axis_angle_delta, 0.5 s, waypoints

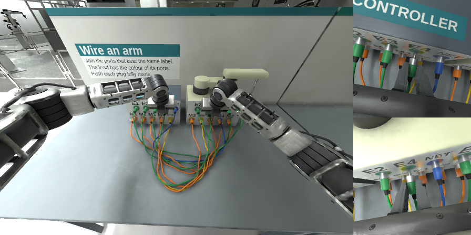R 599 -135 126, 51 1 -86, 2 -100 0, 15. L 597 91 127, 47 1 -88, 2 -100 0, 15. Base. Head 3 40. Camera 125 4 489, 76 4 -64, 5 -100 0

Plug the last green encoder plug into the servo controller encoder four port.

right position: 1.6 0.0 0.0; rotation: 0.80 -0.58 0.13 0.1; gripper: 0.0
left position: 1.5 0.0 -0.1; rotation: -0.57 0.61 -0.54 0.1; gripper: 0.0
base: 0.0 0.0 0.0
